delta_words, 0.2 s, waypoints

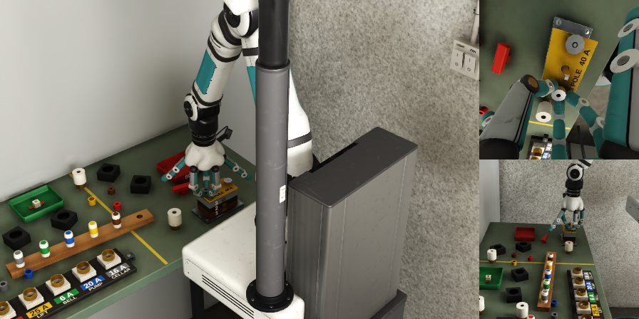R -101 1166 1542, 0 100 0, 1 0 -100, 17, tips 0 -16 146, 109 -35 133, 10 14 146, -10 14 146, -108 -35 134. Base. Camera 1250, -1 57 82, 100 1 0

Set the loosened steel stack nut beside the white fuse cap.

R left 1 close 16t500513493i493502505m494491494r506490494l505501504 B500500500
